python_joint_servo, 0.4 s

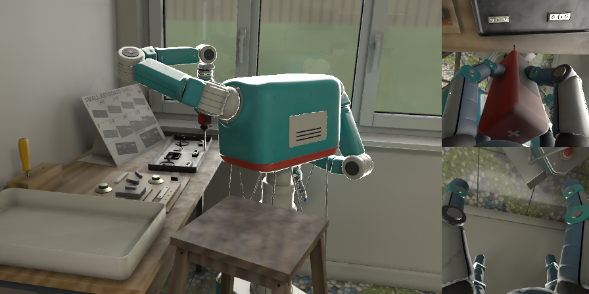R joints -31 6 -16 133 0 -98 0, 151 -253 553, -2 2 -100, 99 13 -2, 126, tips 0 -73 123, 72 0 123, 0 72 123, -72 0 123. L joints 101 57 -59 136 -64 92 101, 278 140 958, 0 -2 -100, 100 -4 0, 35, tips 0 23 122, 25 0 122, 0 -25 122, -23 0 122. Torso joints 312. Base. Camera -1011 1097 1291, 75 -60 -29, -62 -78 3
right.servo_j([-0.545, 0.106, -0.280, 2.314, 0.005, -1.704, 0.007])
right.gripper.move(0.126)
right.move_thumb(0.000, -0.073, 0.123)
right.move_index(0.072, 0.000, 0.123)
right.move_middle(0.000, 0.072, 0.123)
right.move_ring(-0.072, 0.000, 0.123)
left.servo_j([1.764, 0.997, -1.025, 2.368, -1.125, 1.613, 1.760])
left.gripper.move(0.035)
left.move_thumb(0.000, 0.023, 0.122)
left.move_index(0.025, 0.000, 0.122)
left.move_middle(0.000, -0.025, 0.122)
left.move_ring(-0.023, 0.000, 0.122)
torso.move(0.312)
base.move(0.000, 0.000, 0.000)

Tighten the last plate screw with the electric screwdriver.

left.servo_j([1.765, 1.000, -1.023, 2.371, -1.122, 1.613, 1.761])
left.gripper.move(0.020)
left.move_thumb(0.000, -0.012, 0.095)
left.move_index(-0.021, 0.000, 0.083)
left.move_middle(-0.002, 0.022, 0.082)
left.move_ring(0.021, 0.000, 0.083)
base.move(0.033, -0.002, 0.189)
